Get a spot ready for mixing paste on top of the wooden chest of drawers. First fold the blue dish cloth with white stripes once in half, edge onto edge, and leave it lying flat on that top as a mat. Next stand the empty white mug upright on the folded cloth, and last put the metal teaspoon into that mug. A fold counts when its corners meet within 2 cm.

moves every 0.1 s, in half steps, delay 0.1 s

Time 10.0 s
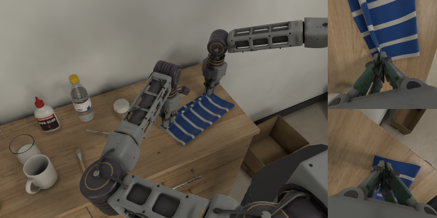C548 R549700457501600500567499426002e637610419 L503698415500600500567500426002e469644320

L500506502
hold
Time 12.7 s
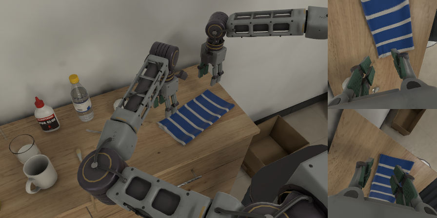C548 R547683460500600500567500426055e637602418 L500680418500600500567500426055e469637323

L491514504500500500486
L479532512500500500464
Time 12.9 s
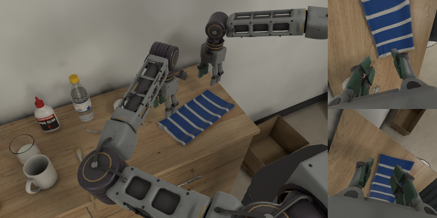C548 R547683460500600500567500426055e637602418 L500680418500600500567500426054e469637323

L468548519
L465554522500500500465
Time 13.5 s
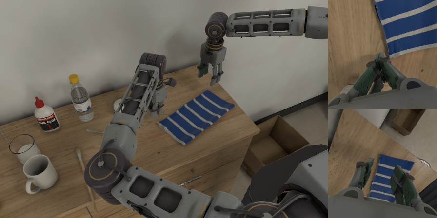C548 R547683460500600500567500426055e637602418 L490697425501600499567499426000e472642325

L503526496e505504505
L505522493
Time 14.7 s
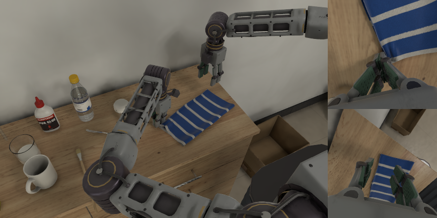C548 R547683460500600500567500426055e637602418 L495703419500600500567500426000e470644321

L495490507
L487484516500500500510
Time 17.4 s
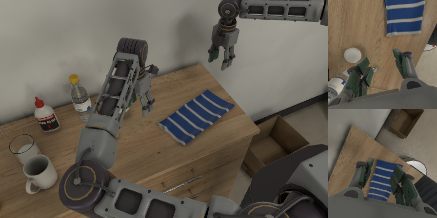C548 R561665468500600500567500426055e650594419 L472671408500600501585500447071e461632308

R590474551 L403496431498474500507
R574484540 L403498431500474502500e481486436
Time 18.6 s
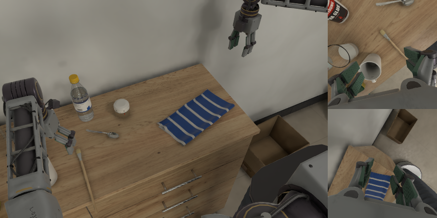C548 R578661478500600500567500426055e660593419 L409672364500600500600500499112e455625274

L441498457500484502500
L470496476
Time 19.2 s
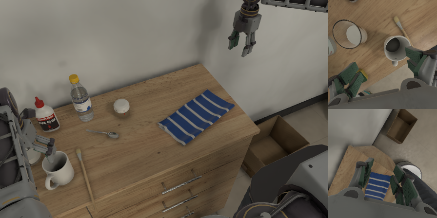C548 R578661478500600500567500426055e660593419 L401672359500600500600500506112e455625273

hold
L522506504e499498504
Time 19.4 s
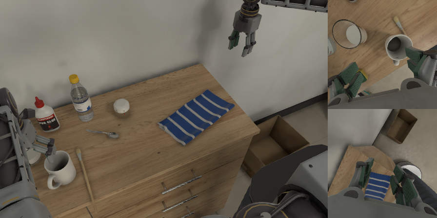C548 R577661478501600500567500426055e660593419 L401672359500600500600500507112e455625273

L543516512
L558526517
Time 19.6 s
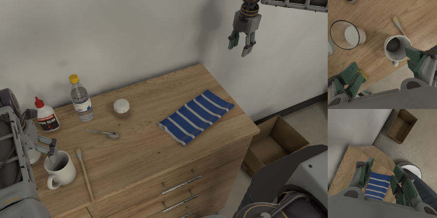C548 R577661478501600500567500426055e660593419 L404674360500600500600500507112e455624272

L560534517
L541542510
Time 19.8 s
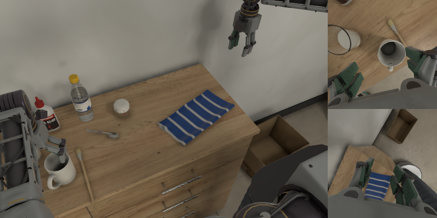C548 R578661478500600500567500426055e660593419 L410678362500600500600500507112e455625271

L518548501
L504548499
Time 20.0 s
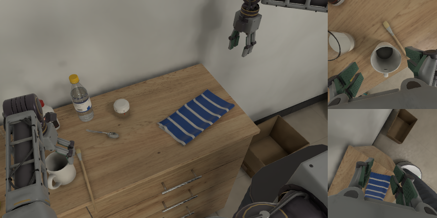C548 R578661478500600500567500426055e660593419 L412683363500600500600500507112e456626270

L502542498
L502522498
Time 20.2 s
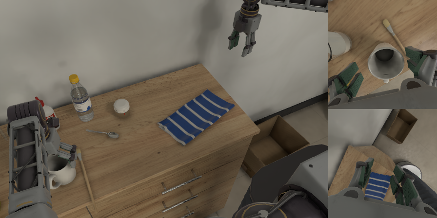C548 R577661478501600500567499426055e660593419 L412688363500600500600500506112e456627271

hold
hold
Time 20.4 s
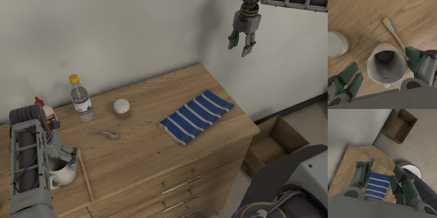C548 R577661478501600500567499426055e660593419 L412690362500600500600500506112e456627271

L504494499500500500460
L502496498500500500460
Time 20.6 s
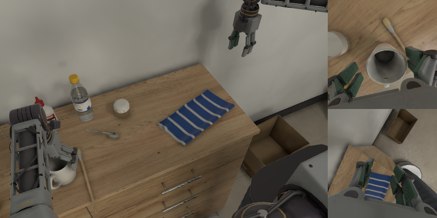C548 R578661478500600500567500426055e660593419 L413689362500600500600500506111e456627271

L502496498500500500460
L502496498500500500460
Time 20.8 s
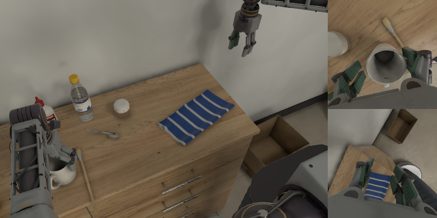C548 R578661478500600500567500426055e660593419 L413689363500600500600500506084e456627271

L500498498500500502476
hold
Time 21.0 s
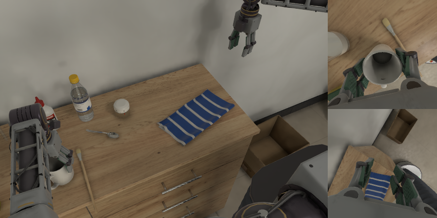C548 R578661478500600500567500426055e660593419 L413689362500600500600500506076e456627271

hold
hold
L502476498
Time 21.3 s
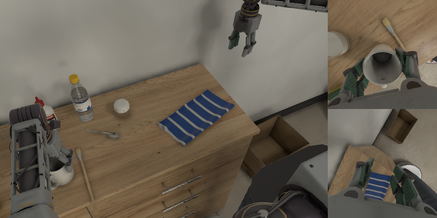C548 R578661478500600500567500426055e660593419 L413689362500600500600500506076e456627271

L502454500
L502438500
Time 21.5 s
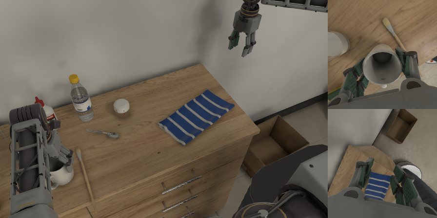C548 R577661478501600500567499426055e660593419 L412687362500600500600500506076e456626270

L504440499
L504460499
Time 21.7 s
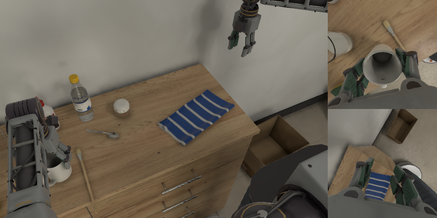C548 R577661478501600500567499426055e660593419 L412681362500600500600500506076e455625270

L504480499
hold
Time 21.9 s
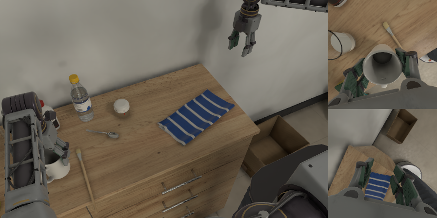C548 R578661478500600500567500426055e660593419 L412678362500600500600500506076e455625270

hold
L528496513
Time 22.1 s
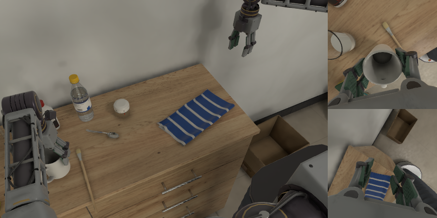C548 R577661478501600500567500426055e660593419 L412678362500600500600500506076e455625270

L556494529
L582494543e497504528
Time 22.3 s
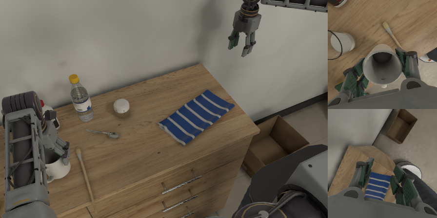C548 R577661478501600500567499426055e660593419 L416678364500600500600500507076e455626271

L593492550
L602492555
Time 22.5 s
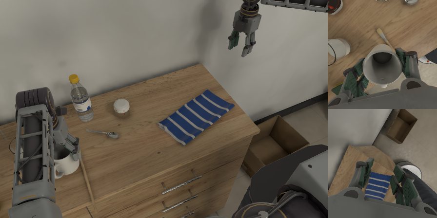C548 R577661478501600500567500426055e660593419 L424678369499600500600501507076e455626273

L600492555500500498500
L600494555
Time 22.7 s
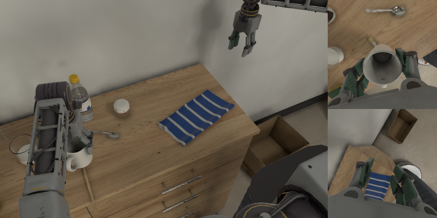C548 R578661478500600500567500426055e660593419 L435678375499600500600501507076e455627277

L600494553
L600494553
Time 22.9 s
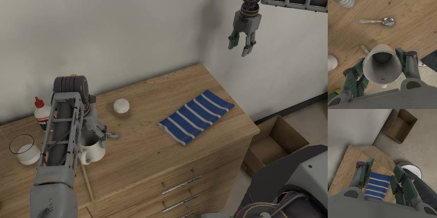C548 R577661478501600500567500426055e660593419 L445678381500600500600500507076e455629282

L600494553
L600494553
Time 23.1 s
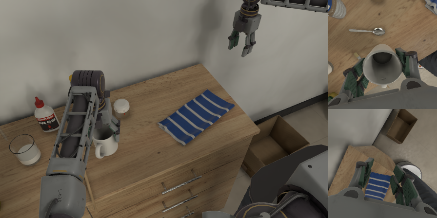C548 R577661478501600500567499426055e660593419 L455678387500600500600500507076e456631287

L600494555e514514570
L600494553
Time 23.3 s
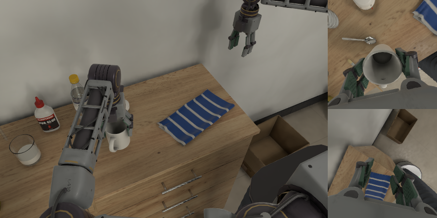C548 R577661478501600500567499426055e660593419 L465678392500600500600500507076e457633294

L600492553
L600496553
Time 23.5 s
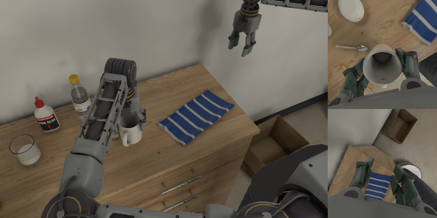C548 R577661478501600500567500426055e660593419 L475677398500600500600500507076e459634301

L598494555
L598494553
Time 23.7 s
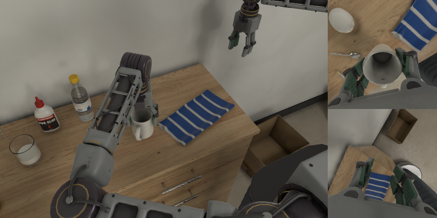C548 R578661478501600500567499426055e660593419 L486677404500600500600500507076e462636309

L598494553e538506582
L600494553e544506583
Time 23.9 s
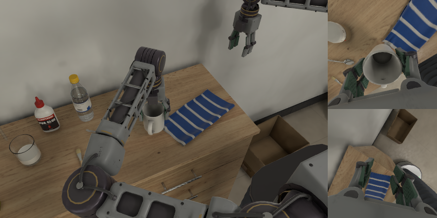C548 R578661478501600500567499426055e660593419 L496677410500600500600500507076e466637317

R503496496 L598492553e546502580
L600494553
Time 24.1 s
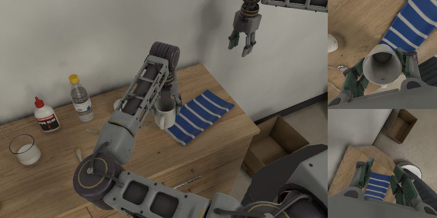C548 R578661478501600500567500426055e660593419 L506677416500600499600500507076e470638326

L596494552
L589502547
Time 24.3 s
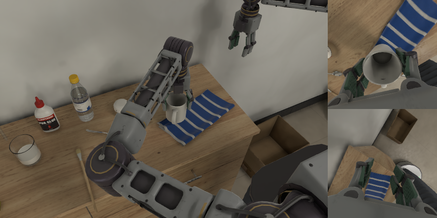C548 R578661478500600500567500426055e660593419 L516677422500600499600500507076e476638334

L576508538
L556524527
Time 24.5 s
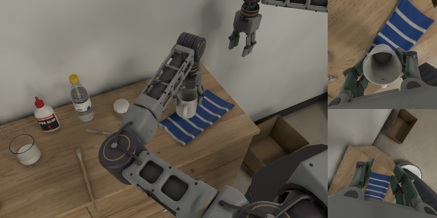C548 R578661478500600500567500426055e660593419 L525678427500600499600500507076e482639339

L538536517
L519538508
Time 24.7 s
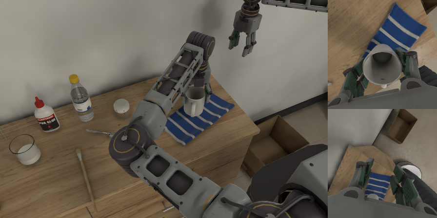C548 R578661478500600500567500426055e660593419 L531681430500600499600500507076e485640342

L509532504
L504524499
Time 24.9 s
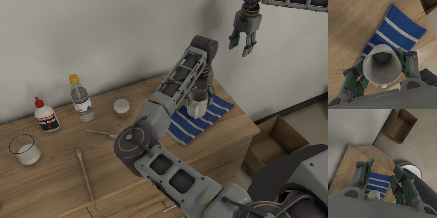C548 R578661478500600500567500426055e660593419 L533686431500600500600500507076e486642342

L500518498
L498508498
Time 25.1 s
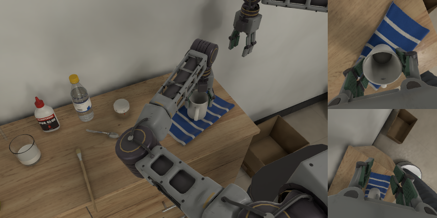C548 R578661478500600500567500426055e660593419 L533688431500600500600500507076e486643342

L499504496
hold
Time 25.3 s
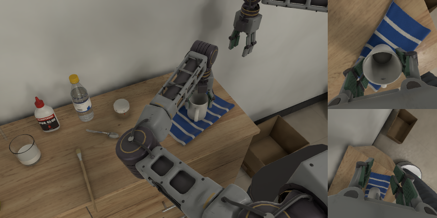C548 R578660478500600500567500426055e660593419 L533689431500600500600500507076e486643342

hold
L498504498500500502521
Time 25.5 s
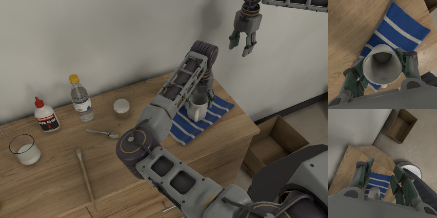C548 R578661478500600500567500426055e660593419 L533689431500600500600500507076e486643342

L498502498500500502529
L501496496
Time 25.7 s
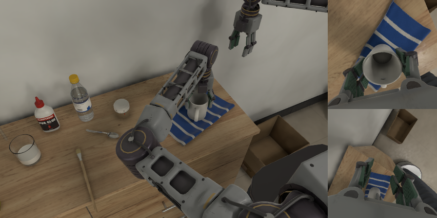C548 R578661478500600500567500426055e660593419 L533689431499600500600501507085e487643342

L501486496
L501470496e499484506
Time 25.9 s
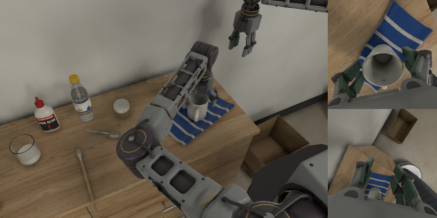C548 R578661478500600500567499426055e660593419 L533689431499600500600501507105e486643342

L498450498e498472510
L492426497e498470510
